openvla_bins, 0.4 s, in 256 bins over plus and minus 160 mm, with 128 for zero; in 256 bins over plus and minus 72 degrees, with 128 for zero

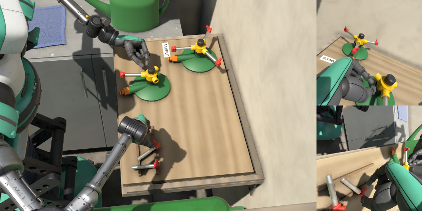R -33 115 1306, 52 46 72, -54 -47 69, 15, tips 15 26 124, 15 68 125, 7 43 74, -10 40 66, -21 39 60. L -51 -151 1483, 44 90 -4, -86 40 -31, 0, tips 15 -38 124, 16 -56 125, 6 -43 74, -10 -40 66, -21 -39 60. Base. Camera 1191, 1 -60 -80

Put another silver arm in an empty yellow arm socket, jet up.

129 136 134 126 125 124 38 128 128 128 128 128 128 128 128 128 128 128 128 128 128 128 128 128 128 128 128 128 0 128 128 128 128 128 128 128 128 128 128 128 128 128 128 128 128 128 128
